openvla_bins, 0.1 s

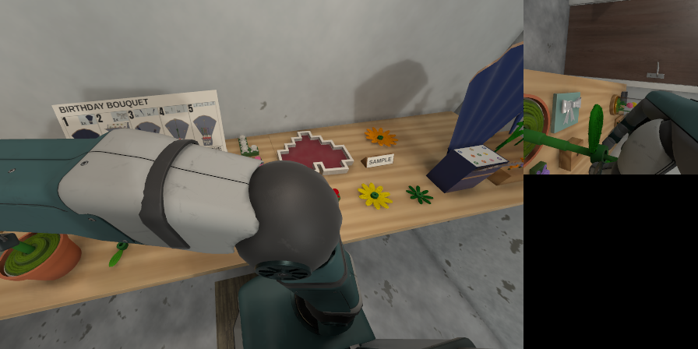R -512 84 311, -46 4 89, -77 48 -42, 10, tips 15 29 124, 15 63 126, 6 43 73. Base. Head -12 49. Camera 507, 0 -66 -75

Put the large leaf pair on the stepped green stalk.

128 133 133 128 128 128 20 128 128 128 128 128 128 128 128 128 128 128 128 128 128
